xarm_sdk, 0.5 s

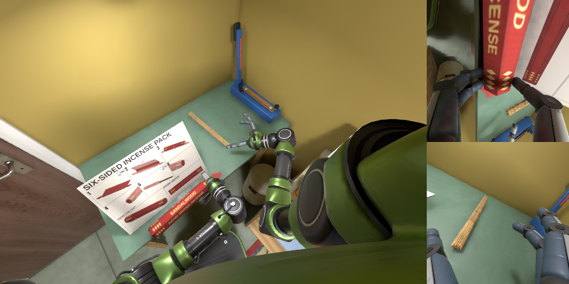R 581 -323 938, 90 40 -18, 43 -74 51, 126, tips 0 -103 127, 12 74 147, -12 33 147. L 395 -109 856, 52 4 -85, 79 35 50, 48, tips 0 33 145, 12 -32 147, -12 -32 147. Base. Head -20 57. Camera 131 -26 1661, 49 -19 -85, -34 -94 1
right.set_servo_cartesian([581.3, -322.5, 938.2, 109.5, -57.2, 97.3])
right.set_gripper_position(850)
right.move_thumb(0.0, -103.2, 127.1)
right.move_index(11.5, 74.0, 146.7)
right.move_middle(-11.5, 32.9, 146.6)
left.set_servo_cartesian([395.0, -109.4, 855.7, 149.4, 8.8, 108.7])
left.set_gripper_position(323)
left.move_thumb(0.0, 32.6, 145.4)
left.move_index(11.5, -32.3, 146.9)
left.move_middle(-11.5, -32.5, 146.7)
base.move(0.0, 0.0, 0.0)
head.move(-20.1, 57.2)

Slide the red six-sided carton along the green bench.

right.set_gripper_position(847)
right.move_thumb(0.0, -103.8, 126.0)
right.move_index(11.5, 73.9, 147.0)
right.move_middle(-11.5, 33.0, 147.0)
left.set_gripper_position(176)
left.move_thumb(0.0, 3.2, 134.6)
left.move_index(11.5, -8.0, 140.1)
left.move_middle(-11.5, -9.3, 139.9)
base.move(0.0, 0.1, 0.0)
head.move(-20.2, 57.2)
